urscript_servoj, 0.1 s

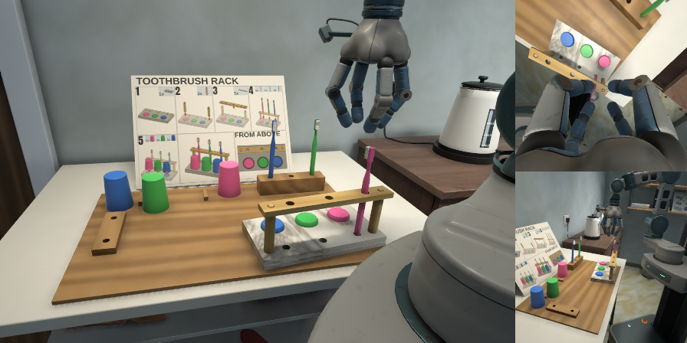R joints 95 -76 -9 123 0 66 117, 300 -256 1009, 1 0 -100, -73 -69 -1, 40, tips 0 -29 158, 29 0 158, 0 30 158, -29 0 158. Torso joints 576. Base. Camera 87 300 1147, 58 -71 -40, -77 -64 3
servoj([1.6663, -1.3193, -0.1613, 2.1454, -0.0085, 1.1528, 2.0445])
rq_move(191)
set_thumb([0.000, -0.029, 0.158])
set_index([0.029, 0.000, 0.158])
set_middle([0.000, 0.030, 0.158])
set_ring([-0.029, 0.000, 0.158])
set_torso([0.576])
set_base([0.000, 0.000, 0.0000])

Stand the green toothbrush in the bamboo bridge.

servoj([1.7287, -1.3501, -0.0114, 1.9852, -0.0146, 1.1639, 1.6173])
set_thumb([0.000, -0.030, 0.158])
set_ring([-0.030, 0.000, 0.158])
set_base([0.000, 0.000, 0.0003])
